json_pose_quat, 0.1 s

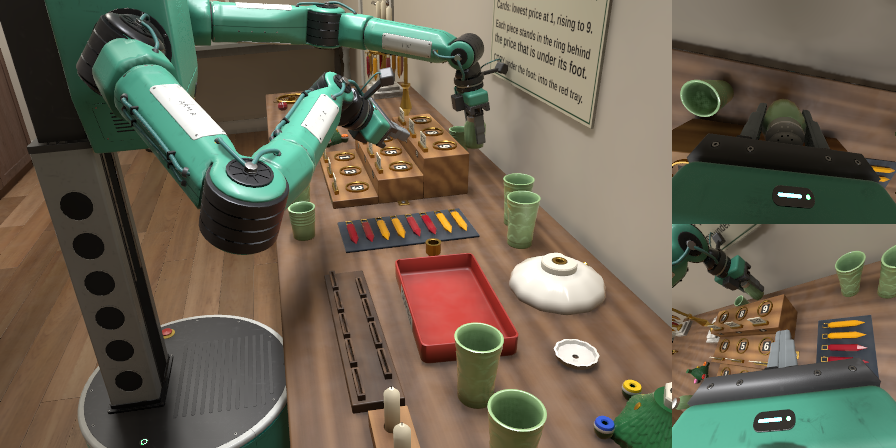R 561 -158 948, 74 42 -52, 25 -90 -36, 0. L 804 66 848, 17 -1 -98, 0 -100 1, 50. Base. Camera 304 -1229 1313, 9 89 -46, 99 -14 -6
{"right": {"position": [0.561, -0.158, 0.948], "rotation": [0.222, -0.872, -0.035, -0.435], "gripper": 0.000}, "left": {"position": [0.804, 0.066, 0.848], "rotation": [0.007, 0.996, -0.001, 0.087], "gripper": 0.050}, "base": [0.000, 0.000, 0.000]}

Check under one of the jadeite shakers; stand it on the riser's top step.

{"left": {"position": [0.787, 0.060, 0.891], "rotation": [0.029, 0.997, -0.003, 0.071], "gripper": 0.038}}
